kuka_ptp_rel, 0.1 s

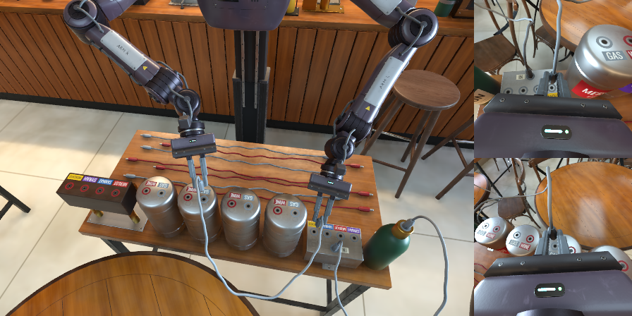R joints 69 37 -100 100 -9 -43 94, 608 -25 285, 76 29 -57, 36 -93 0, 15. L joints 38 59 -85 86 12 -17 76, 588 304 150, 80 -14 -58, -17 -98 0, 15. Torso joints 912. Base. Camera 966 160 859, -61 -14 -78, -19 98 -3

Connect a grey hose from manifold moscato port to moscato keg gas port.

R: PTP_REL {A1 -0.78, A2 -0.46, A3 -0.89, A4 -1.04, A5 1.98, A6 0.36, A7 -1.08}
R: GRIP(7.7)
L: PTP_REL {A1 -0.49, A2 -0.75, A3 -0.09, A4 -1.10, A5 0.58, A6 0.42, A7 -0.20}
L: GRIP(0.4)
